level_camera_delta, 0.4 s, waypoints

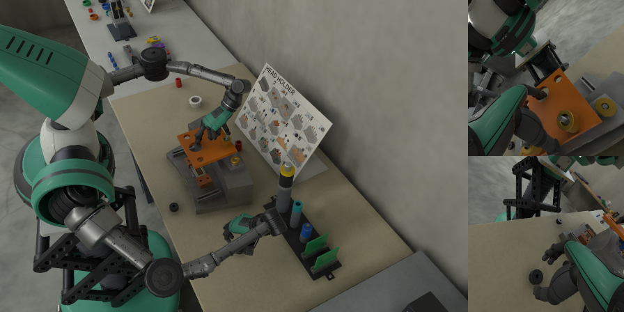R 9 1112 634, -1 100 0, -83 -1 56, 52, tips 15 13 124, 24 80 125, 6 80 125, -10 40 66, -22 39 60. L -80 983 987, 0 100 -6, 89 2 45, 96, tips 15 12 123, 24 -103 125, 6 -106 125, -10 -40 64, -22 -40 58. Base. Camera 1168, 0 74 67, 100 1 0

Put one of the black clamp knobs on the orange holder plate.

R500500499500500500501t500500500i500500500m500500500r500500499l501500499 L499454499499500501500t500499501i500500499m500500501r500500501l501500501 B500500500
